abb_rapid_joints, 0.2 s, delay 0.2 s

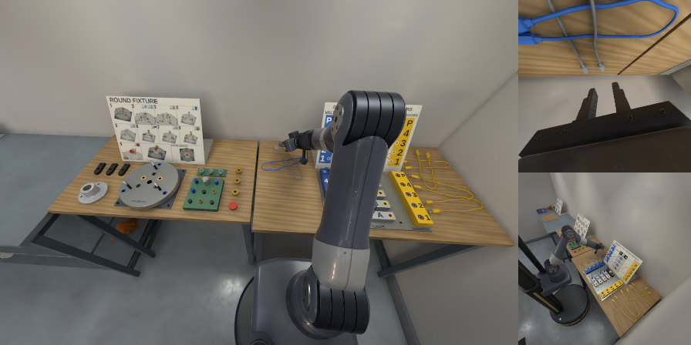R joints 3 46 85 77 30 76, 670 77 87, 61 46 -65, -60 80 0, 30. Torso joints 502. Base. Camera 18 158 662, 63 4 -78, 6 -100 0
MoveAbsJ [3.1,45.5,85.0,76.7,30.2,76.5], vmax, fine, tool0;
g_MoveTo 29.8;
Set_torso [502.4];
Set_base [0.0,0.0,0.0];

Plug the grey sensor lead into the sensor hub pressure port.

MoveAbsJ [1.0,48.0,85.9,90.8,24.9,66.3], vmax, fine, tool0;
